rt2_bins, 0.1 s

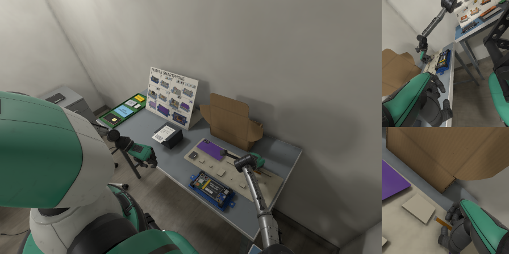R 596 -97 -1, 3 1 -100, 99 14 3, 6, tips 17 31 106, 18 63 108, 6 43 75, -10 40 66, -22 39 59. L 272 233 72, 6 -12 -99, -48 87 -13, 8, tips 17 -31 106, 18 -63 107, 6 -44 74, -10 -40 66, -21 -39 60. Base. Camera 124 -321 760, 45 58 -67, 70 -70 -14

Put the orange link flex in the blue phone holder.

0 128 128 128 128 128 128 238 128 128 128 128 128 128 128 128 128 128 128 128 128 128 128 128 128 128 128 128 128 233 128 128 128 128 128 128 128 128 128 128 128 128 128 128 128 128 128 128
